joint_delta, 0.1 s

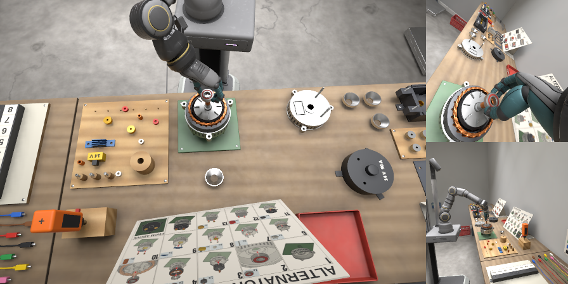R joints -20 17 -30 104 -128 -63 77, 471 58 178, 0 0 -100, 36 93 0, 28, tips 13 18 104, 20 58 105, 6 59 105. Torso joints 571. Base. Camera 784 94 674, -35 -2 -94, -9 100 1

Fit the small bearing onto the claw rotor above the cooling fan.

R501505502506507507491485t502517496i499491497m500492498 B500500500
